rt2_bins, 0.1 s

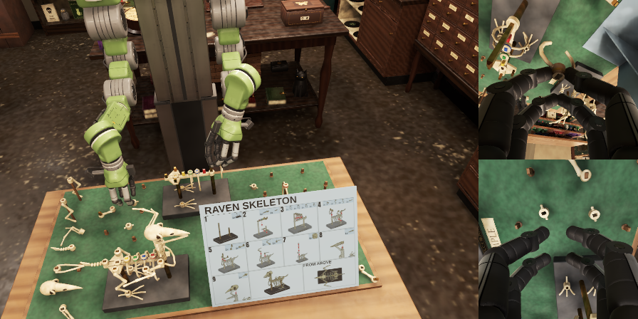R 484 -197 133, 0 0 -100, -100 1 0, 19, tips 18 -17 147, 18 17 147, -18 17 147, -18 -18 146. L 508 104 267, 20 -37 -91, 88 47 0, 10, tips 18 13 146, 18 -13 146, -18 -5 146, -18 5 146. Base. Camera 1264 102 979, -73 7 -69, 13 99 -4

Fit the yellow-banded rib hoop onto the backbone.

0 128 128 128 128 128 128 218 128 128 128 128 128 128 128 128 128 128 128 128 122 112 126 128 127 128 255 128 128 128 128 128 128 128 128 128 128 128 128 128 128 128
